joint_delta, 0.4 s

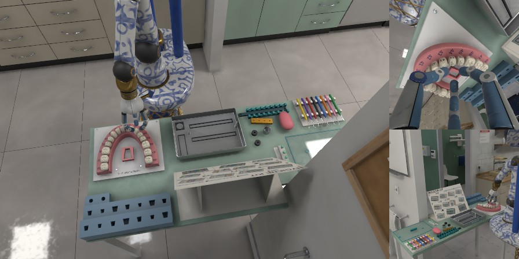R joints 22 -8 0 144 10 26 -30, 361 -99 113, 32 -5 -95, 95 2 32, 24, tips 0 -20 146, 17 10 147, -17 10 147. Torso joints 541. Base. Camera 936 14 1030, -48 11 -87, 21 98 0

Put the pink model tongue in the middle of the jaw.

R421525671470406523692501t500500500i500501500m500500500 B500500500
